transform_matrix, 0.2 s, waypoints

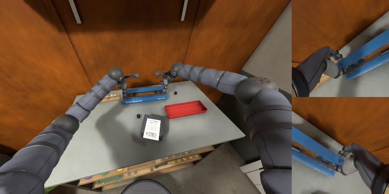R 723 -140 99, 0 0 -100, 99 16 0, 27, tips 15 26 124, 24 67 125, 6 67 125, -10 40 65, -21 39 59. L 675 151 100, 0 0 -100, -99 -16 0, 25, tips 15 -26 124, 24 -66 126, 7 -66 125, -10 -41 63, -21 -39 58. Base. Head 0 43. Camera 133 0 547, 73 0 -68, 0 -100 0
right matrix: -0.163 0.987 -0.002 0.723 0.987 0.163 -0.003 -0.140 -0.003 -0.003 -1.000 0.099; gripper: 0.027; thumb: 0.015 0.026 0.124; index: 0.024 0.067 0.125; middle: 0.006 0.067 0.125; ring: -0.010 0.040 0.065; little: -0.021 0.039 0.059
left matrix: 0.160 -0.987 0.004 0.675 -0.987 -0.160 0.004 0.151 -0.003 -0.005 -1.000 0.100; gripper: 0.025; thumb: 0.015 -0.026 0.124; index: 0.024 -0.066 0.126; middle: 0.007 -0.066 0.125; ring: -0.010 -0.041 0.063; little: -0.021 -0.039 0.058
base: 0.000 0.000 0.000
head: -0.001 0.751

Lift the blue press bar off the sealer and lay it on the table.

right gripper: 0.010; thumb: 0.017 0.046 0.119; index: 0.023 0.058 0.123; middle: 0.006 0.058 0.122; ring: -0.010 0.040 0.063; little: -0.021 0.039 0.056
left matrix: 0.160 -0.987 0.004 0.675 -0.987 -0.160 0.004 0.151 -0.003 -0.005 -1.000 0.101; gripper: 0.010; thumb: 0.017 -0.046 0.118; index: 0.022 -0.054 0.123; middle: 0.005 -0.058 0.122; ring: -0.010 -0.041 0.061; little: -0.020 -0.039 0.056
head: 0.001 0.751
